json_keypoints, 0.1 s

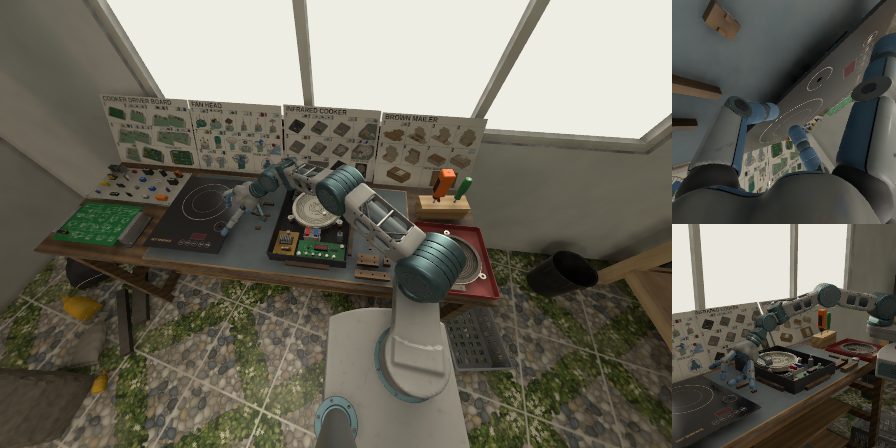R 544 589 80, 5 73 -68, 5 68 73, 26, tips 0 -23 157, 124 0 138, 0 23 157, -124 0 138. Base. Head 3 55. Camera 12 167 761, 57 3 -82, 5 -100 0
{"arm": {"points": [538.0, 501.0, 161.9, 542.5, 573.3, 63.4, 544.6, 604.7, 97.5], "thumb": [0.0, -22.7, 157.1], "index": [123.7, 0.0, 138.5], "middle": [0.0, 22.8, 157.4], "ring": [-123.8, 0.0, 138.4]}, "base": [0.0, 0.0, 0.000], "head": [0.054, 0.961]}

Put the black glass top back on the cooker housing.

{"arm": {"points": [538.0, 502.2, 147.7, 542.4, 575.7, 50.2, 544.5, 606.7, 84.7], "index": [123.1, 0.0, 138.6], "ring": [-123.3, 0.0, 138.3]}, "head": [0.053, 0.959]}
